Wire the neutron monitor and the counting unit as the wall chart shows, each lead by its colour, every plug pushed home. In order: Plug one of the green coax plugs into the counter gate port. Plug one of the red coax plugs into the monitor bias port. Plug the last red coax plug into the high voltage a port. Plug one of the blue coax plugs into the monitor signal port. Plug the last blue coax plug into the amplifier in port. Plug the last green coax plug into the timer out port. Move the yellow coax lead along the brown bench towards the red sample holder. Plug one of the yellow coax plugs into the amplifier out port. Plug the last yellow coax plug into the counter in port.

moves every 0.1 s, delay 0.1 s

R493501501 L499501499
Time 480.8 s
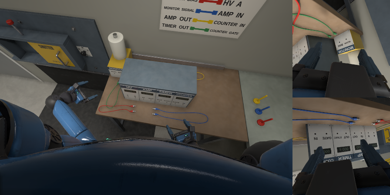C566 R538686291476558578405502469094e533624171 L408686349542563565445461573094e436655252 E504564

E497491
E490472
E484454
E483450
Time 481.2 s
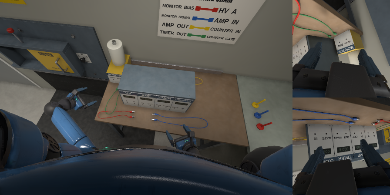C560 R536687292473558577406502466094e535626171 L404688345540563567442461572094e435657248 E502559

E488465
hold
hold
hold
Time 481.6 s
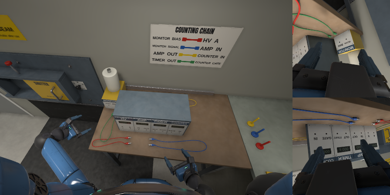C553 R533690292470558576408502462094e537628172 L400690340537563568439461569094e434659245 E500552

hold
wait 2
B499500498
B493502489
B483506473
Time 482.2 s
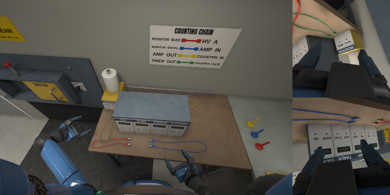C553 R533690291470558576408502462094e537628171 L399690339537563568439461569094e434659244 E500552

B473510457
B466513445
R492498498 B462515439
R492501505 B462515440
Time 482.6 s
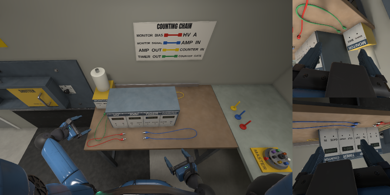C552 R533689296470557577408502462094e535630180 L399689344537562569439460569094e433659252 E500552

B467513445
L497506508 B475510457
B485506473
R493501504
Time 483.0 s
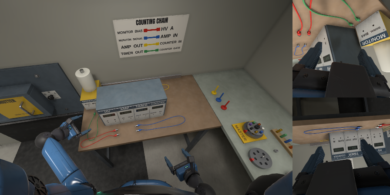C553 R534690295470557576408503462094e535630178 L400690343537563568439461569094e434659250 E500552

R493501504
hold
hold
R490501503
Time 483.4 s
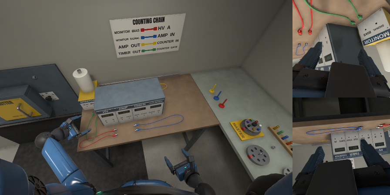C553 R533690295470558576408502462094e535630177 L399690343537563568439461569094e433659249 E500552

hold
R491500501
hold
hold
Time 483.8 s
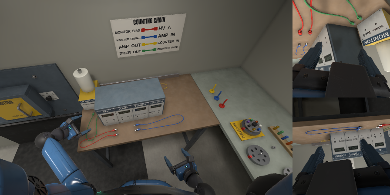C553 R533690295470557576408502462094e538630177 L399690343537563568439461569094e434659250 E500552

hold
R491500508501497497460 L498503502499504502460
R490499513503494494460 L498503502498508504460
R490498518505492491460 L498504503497511505460
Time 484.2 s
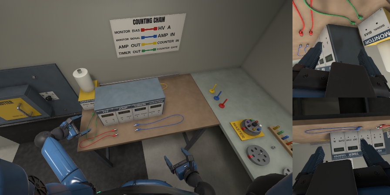C553 R533689298469557576410507458094e538632179 L399690343539565565445460573094e432659252 E500552

R490498520505490489500 L498505504496513506500
R491497522506489488460 L498505505496515508500
R491497523507489488460 L498505505497516509460
R492496523507489488471 L498505505497516509463
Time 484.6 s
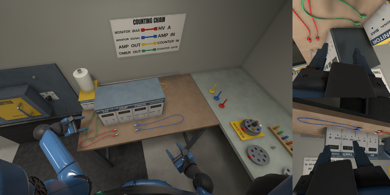C553 R531688306466555577420527446043e543638185 L399691345544573553467458585050e426657258 E500552

R493495523507488487500 L497505504497516510500
R493495522507488487500 L497505504498516510500
R494496521507488487500 L497505505498516510500
R496496521507489487500 L497506505498516510500
